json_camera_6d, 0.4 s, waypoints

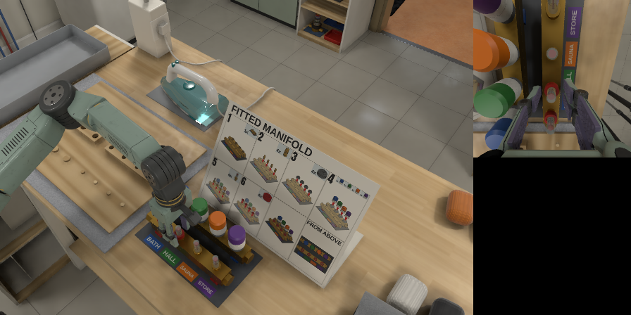R -145 180 1040, 1 65 76, -64 59 -49, 40. Base. Camera 981, -1 -65 -76
{"arm": {"position": [-0.145, 0.180, 1.040], "rotation": [0.766, 0.484, -0.424, -0.643, 0.588, -0.490], "gripper": 0.040}, "base": [0.000, 0.000, 0.000]}

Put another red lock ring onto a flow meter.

{"arm": {"position": [-0.147, 0.145, 1.008], "rotation": [0.766, 0.484, -0.424, -0.643, 0.588, -0.490], "gripper": 0.040}, "base": [0.000, 0.000, 0.000]}
